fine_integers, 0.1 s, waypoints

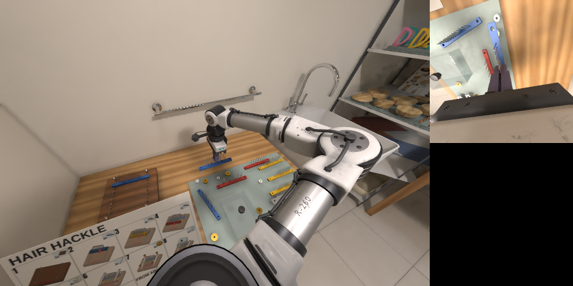R 698 -103 925, 0 0 -100, 98 20 0, 2. Base. Camera 253 -15 1418, 74 -14 -66, -18 -98 0
69842,-10278,92473,19821,24348,5,209,0,0,0

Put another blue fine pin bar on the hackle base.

70490,4507,92500,19373,24734,102,17,-12,-53,0
